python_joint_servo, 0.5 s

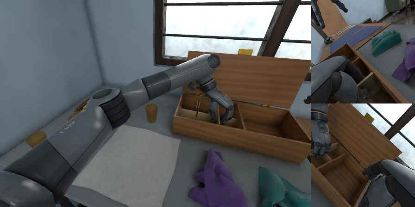R joints 73 104 -51 99 -75 71 -171, 529 -320 227, -1 0 -100, 99 17 -1, 96, tips 17 -13 122, 29 106 123, 6 107 125, -18 107 121. L joints 85 24 -56 59 115 -81 -49, 598 -88 74, -14 -5 -99, 20 98 -8, 0, tips 17 -38 123, 24 -55 125, 6 -52 124, -13 -49 120. Torso joints 449. Base. Head 17 34. Camera 135 26 442, 79 24 -56, 30 -96 0
right.servo_j([1.279, 1.808, -0.892, 1.731, -1.315, 1.243, -2.980])
right.gripper.move(0.096)
right.move_thumb(0.017, -0.013, 0.122)
right.move_index(0.029, 0.106, 0.123)
right.move_middle(0.006, 0.107, 0.125)
right.move_ring(-0.018, 0.107, 0.121)
left.servo_j([1.482, 0.422, -0.982, 1.038, 2.015, -1.409, -0.851])
left.gripper.move(0.000)
left.move_thumb(0.017, -0.038, 0.123)
left.move_index(0.024, -0.055, 0.125)
left.move_middle(0.006, -0.052, 0.124)
left.move_ring(-0.013, -0.049, 0.120)
torso.move(0.449)
base.move(0.000, 0.000, 0.000)
head.move(0.301, 0.600)

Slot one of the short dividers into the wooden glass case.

left.servo_j([1.479, 0.420, -0.982, 1.036, 2.013, -1.409, -0.855])
left.move_thumb(0.020, -0.062, 0.113)
left.move_index(0.023, -0.039, 0.118)
left.move_middle(0.006, -0.045, 0.120)
left.move_ring(-0.013, -0.047, 0.119)
